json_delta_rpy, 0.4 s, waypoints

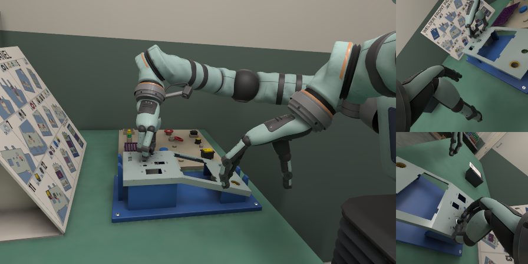R 672 -124 62, 0 1 -100, 20 98 1, 10, tips 14 24 91, 14 55 92, 5 36 62. L 504 57 96, 4 0 -100, -100 7 -4, 81, tips 13 10 103, 17 -88 105, 3 -88 105. Base. Camera 661 447 294, -15 -94 -29, -99 13 7

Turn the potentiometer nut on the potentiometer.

{"right": {"position": {"x": -0.7, "y": -0.2, "z": 0.3}, "rotation": {"roll": -0.1, "pitch": 0.1, "yaw": -0.2}, "grip": 0.04, "thumb": {"thumb_x": 0.0, "thumb_y": 5.0, "thumb_z": 0.0}, "index": {"index_x": 0.0, "index_y": -5.0, "index_z": 0.0}, "middle": {"middle_x": 0.0, "middle_y": 0.1, "middle_z": 0.6}}, "left": {"position": {"x": -0.5, "y": -0.3, "z": 0.4}, "thumb": {"thumb_x": -0.2, "thumb_y": 0.8, "thumb_z": -0.1}, "index": {"index_x": 0.1, "index_y": 0.0, "index_z": 0.1}, "middle": {"middle_x": 0.1, "middle_y": -0.1, "middle_z": -0.1}}}
